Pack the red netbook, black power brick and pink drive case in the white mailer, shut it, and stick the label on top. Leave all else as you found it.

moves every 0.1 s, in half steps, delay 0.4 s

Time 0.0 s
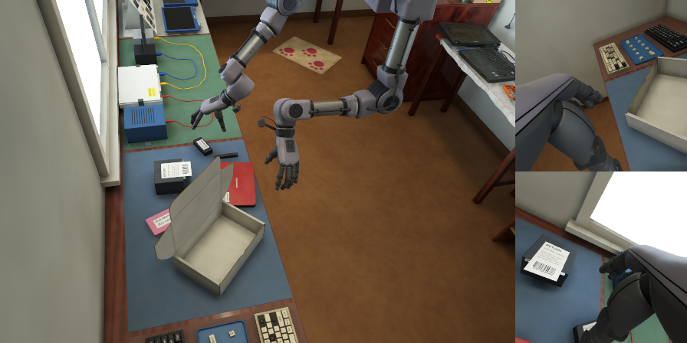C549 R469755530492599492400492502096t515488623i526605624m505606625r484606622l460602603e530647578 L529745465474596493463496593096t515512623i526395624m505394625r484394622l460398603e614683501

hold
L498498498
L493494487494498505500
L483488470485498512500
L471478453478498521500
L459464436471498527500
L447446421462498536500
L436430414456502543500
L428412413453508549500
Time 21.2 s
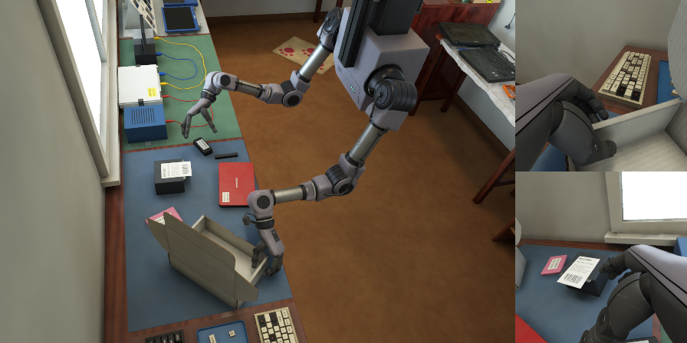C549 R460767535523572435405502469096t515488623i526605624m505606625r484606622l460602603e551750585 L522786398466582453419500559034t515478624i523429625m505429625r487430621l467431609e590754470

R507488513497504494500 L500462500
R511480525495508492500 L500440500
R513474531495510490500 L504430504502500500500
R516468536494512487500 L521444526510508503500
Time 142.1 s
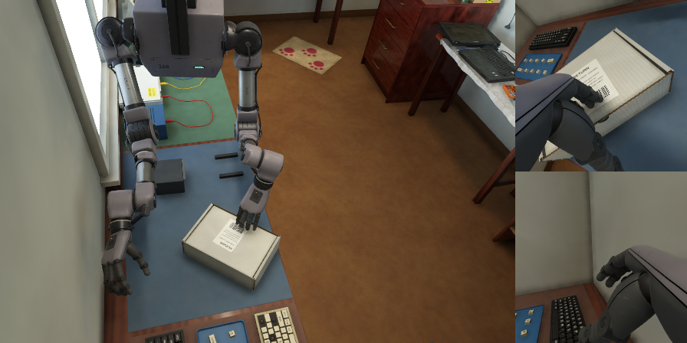C549 R434746365551567446462461416070t515505625i524589626m505589626r485589621l463590609e416733492 L510776448503597522550479584096t516512623i526396625m505395625r484394622l461399604e506755528

L473504453m500491500
L470504451m500490500
L468504449m500485499
L469506455m500485499
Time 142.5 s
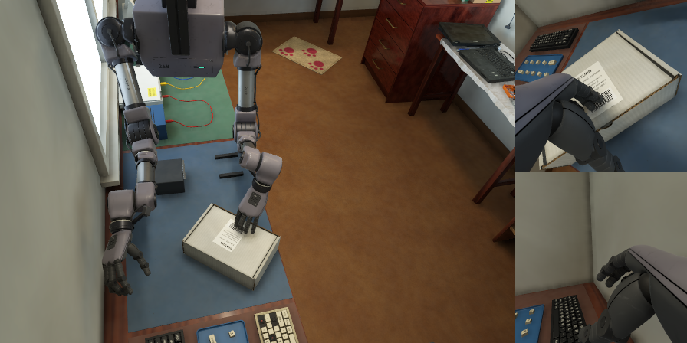C549 R435746365551567446461461416070t515505625i524589626m505589626r485589621l463590609e416733492 L508776443503598522550480584096t516512623i526396625m505399625r484394622l461399604e502753523

L472506465m500486498
L477504476m500486498
L480500484
L485492490m500491498
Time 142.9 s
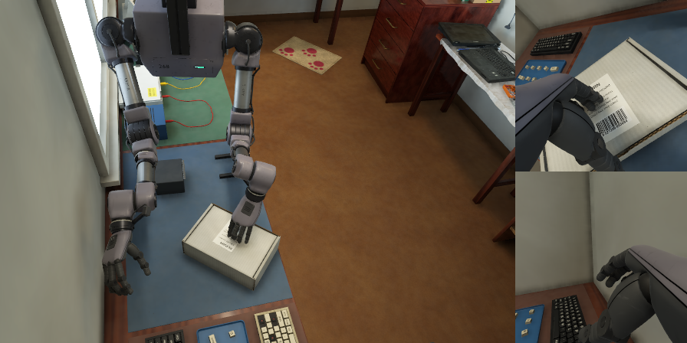C549 R435746365551567446461461416070t515505625i524589626m505589626r485589621l463590609e416733492 L502776433503598522550480584096t516512623i526396625m505398626r484394622l461399604e496749514

L489488495m500496499
L496488496m500505501
Lm500509501
hold
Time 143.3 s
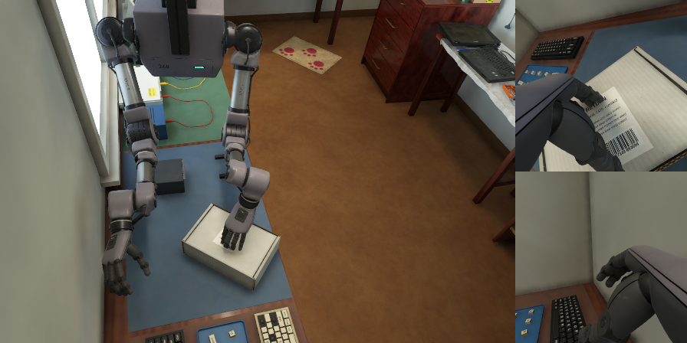C549 R434746365551567446461461416070t515505625i524589626m505589626r485589621l463590609e416733492 L498775428503598522550480584096t516512623i526396625m505386624r484394622l461399604e493746511

Lm500505501
L502500502
L506500517
L510500539
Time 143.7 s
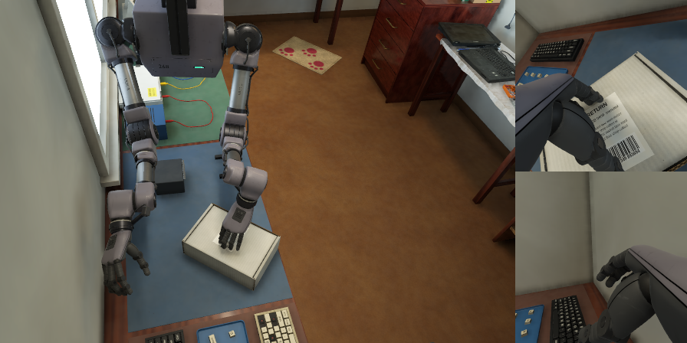C549 R434746365551567446462461416070t515505625i524589626m505589626r485589621l463590609e416733492 L497774427503597522550479584096t516512623i526396625m505391625r484394622l461399604e493745510

L515502565
L521502582
L522500586
L518500576
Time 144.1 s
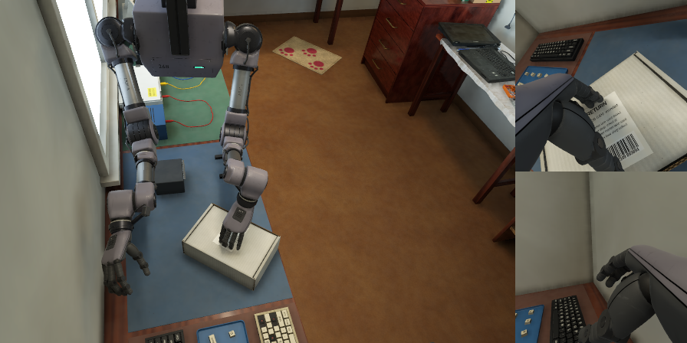C549 R434746365551567446462461416070t515505625i524589626m505589626r485589621l463590609e416733492 L498773430503597522550479584096t516512623i526396625m505394625r484394622l461399604e493747513

L512504551
L507506527
L503512510
L502518504
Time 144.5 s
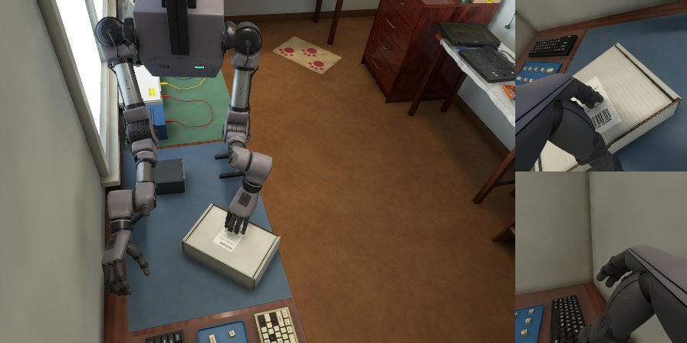C549 R434746365551567446462461416070t515505625i524589626m505589626r485589621l463590609e416733492 L502773447503598522550479584096t516512623i526396625m505394626r484394622l461399604e496754527

L500516502
L500508500
L500508502
hold
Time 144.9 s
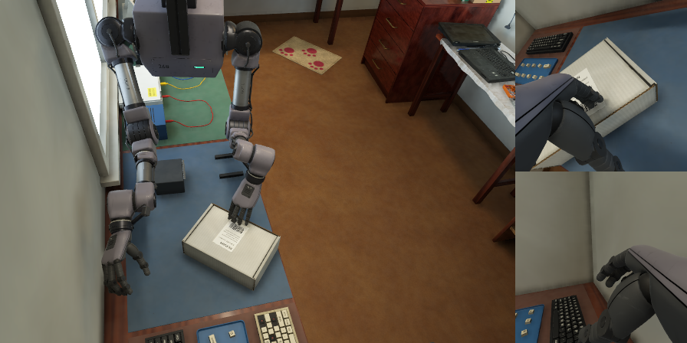C549 R434746365551567446462461416070t515505625i524589626m505589626r485589621l463590609e416733492 L503775452503597522550479584096t516512623i526396625m505394626r484394622l461399604e497756531

Lm500498500
L500506502
Lm500498500
L495506494
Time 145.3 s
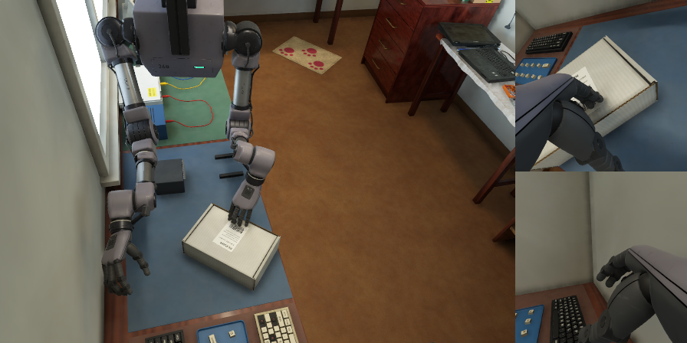C549 R434746365551567446462461416070t515505625i524589626m505589626r485589621l463590609e416733492 L503776452503598521550480584096t516512623i526396625m505395625r484394622l461399604e497756532

L491506487m500498500
L485506475m500496500
L478506466m500493500
L471504457m500491500
L469506453m500489500
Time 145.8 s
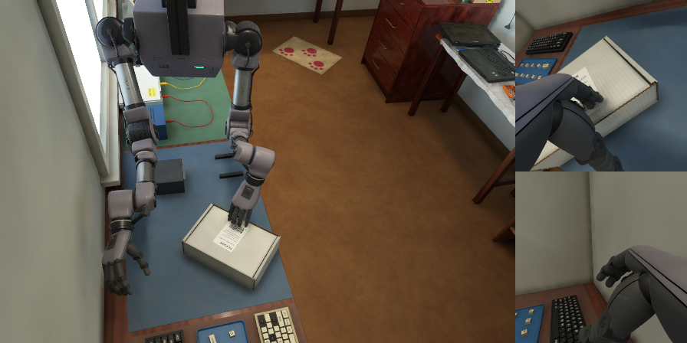C549 R435746365551567446462461416070t515505625i524589626m505589626r485589621l463590609e416733492 L503776451503598521550480584096t516512623i526396625m505398625r484394622l461399604e496755531

L468506451m500488499
L468506451m500481498
L471508457m500482497
L474508465m500484497
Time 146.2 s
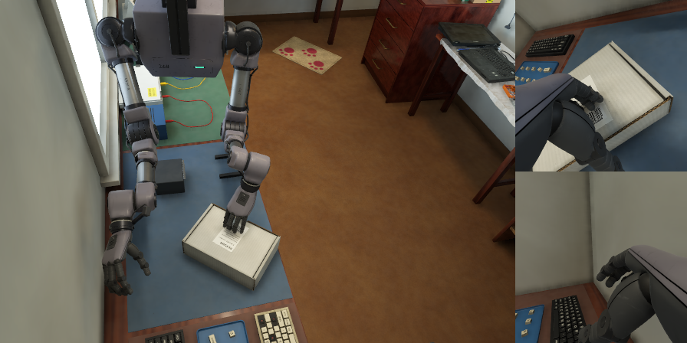C549 R435746365551567446461461416070t515505625i524589626m505589626r485589621l463590609e416733492 L498776443503598522549480584096t516512623i526396625m505405626r484394622l461399604e491752523

L479502472m500477497
L484498482m500479497
L491492491
L496484496m500499500
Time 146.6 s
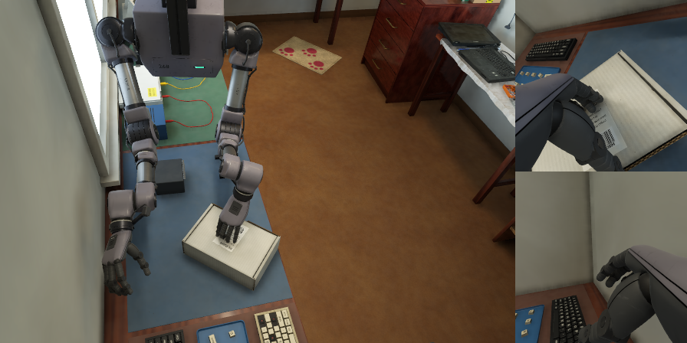C549 R435746365551567446461461416070t515505625i524589626m505589626r485589621l463590609e416733492 L493776434503598521549480585096t516512623i526396625m505400626r484394622l461399604e488748516

L500488496m500510502
L500494498m500513502
Lm500510501
Lm500505501
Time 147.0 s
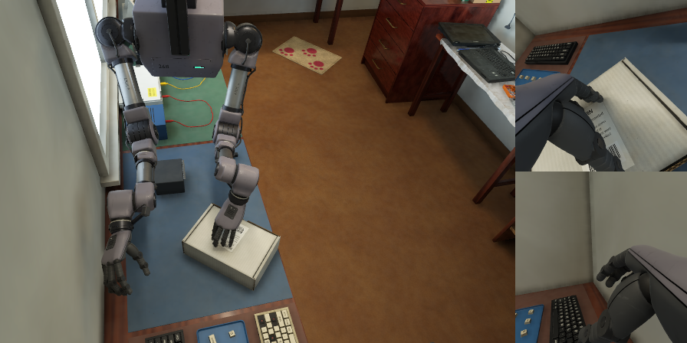C549 R434746365551567446462461416070t515505625i524589626m505589626r485589621l463590609e416733492 L491774431503597522550479584096t516512623i526396625m505380623r484394622l461399604e486747513

Rt500496500i500503500m500504500r500504500l499503499 L500498500
Rt500493500i501507500m500507500r499507500l499505498 L502482504
Rt500490500i501510500m500510500r499510500l498507497 L505464508498500500500
Rt500489499i501508500m500511500r499509500l498508496 L507448513490500503500
